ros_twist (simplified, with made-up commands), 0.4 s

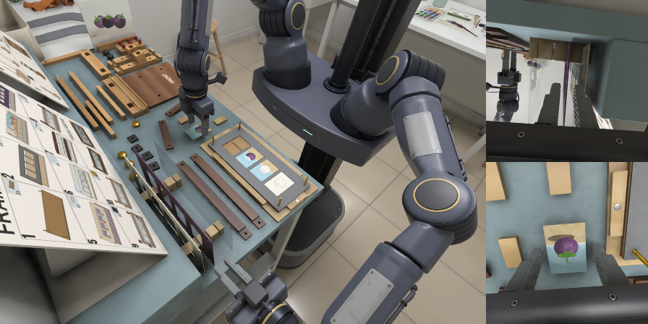R 386 -200 31, 0 0 -100, 1 100 0, 62. L 612 203 72, -1 -97 -26, 100 0 -3, 16. Base. Camera 742 344 634, -47 -44 -77, -74 67 7

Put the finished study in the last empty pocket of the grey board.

right_twist: {linear: {x: 0.000, y: -0.001, z: -0.024}, angular: {x: 0.00, y: 0.00, z: 0.00}}
right_gripper: {position: 0.062}
left_twist: {linear: {x: 0.000, y: 0.000, z: 0.000}, angular: {x: 0.00, y: 0.00, z: 0.00}}
left_gripper: {position: 0.016}
cmd_vel: {linear: {x: 0.000, y: 0.000}, angular: {z: 0.000}}
